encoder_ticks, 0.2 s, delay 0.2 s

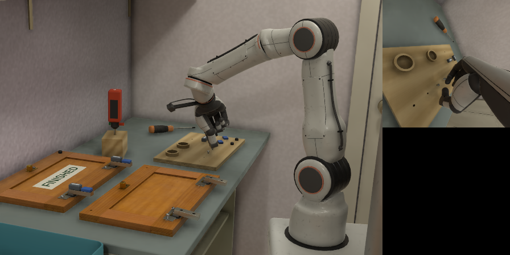R joints 36 4 115 -65 65 46, 371 -398 839, -34 -4 -94, 17 -99 -2, 3, tips 25 49 155, 26 85 157, 8 61 105, -14 57 93, -30 55 84. Torso joints 317. Camera 274 1383 1391, 10 -96 -26, -99 -11 3
2459,2088,3360,1306,2783,2572,3,25,49,155,26,85,157,8,61,105,-14,57,93,-30,55,84,317

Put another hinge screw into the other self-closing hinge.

2457,2092,3371,1293,2769,2598,3,25,48,154,26,84,157,8,62,105,-14,57,93,-30,55,84,317
